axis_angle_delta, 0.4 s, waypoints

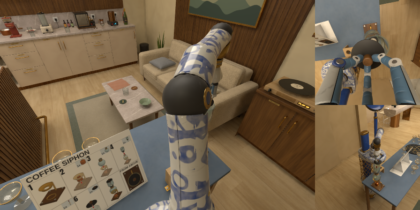R 426 -287 1235, 1 1 -100, -52 -85 -1, 17, tips 0 -19 146, 17 10 146, -10 6 146. Base. Camera 19 116 1621, 71 -32 -62, -41 -91 0

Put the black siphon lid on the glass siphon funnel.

position: 0.5 -1.9 -0.9; rotation: -0.23 0.02 0.97 0.6; gripper: 0.3; thumb: 0.0 0.9 -0.4; index: -1.1 -0.8 -0.6; middle: 0.9 -0.4 -0.4
base: 0.0 0.0 0.0
